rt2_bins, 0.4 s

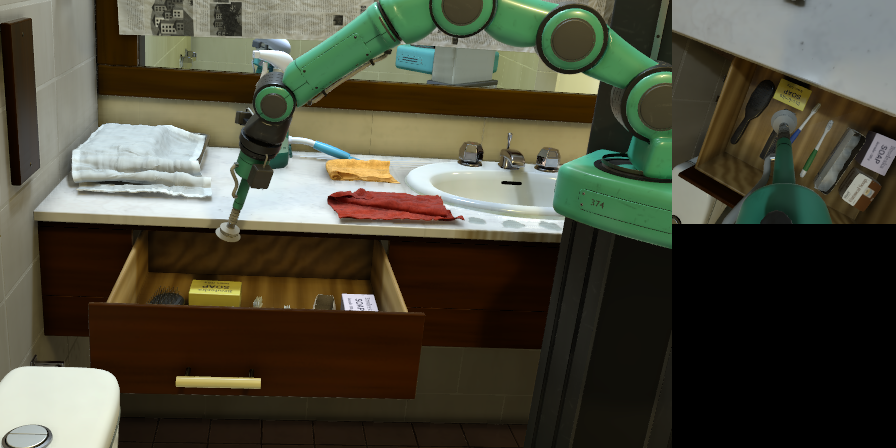R 334 -591 164, 1 -34 -94, -93 34 -14, 40. Camera 1223 302 632, -76 -56 -33, -61 79 7

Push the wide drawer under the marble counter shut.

0 169 186 134 125 131 128 0
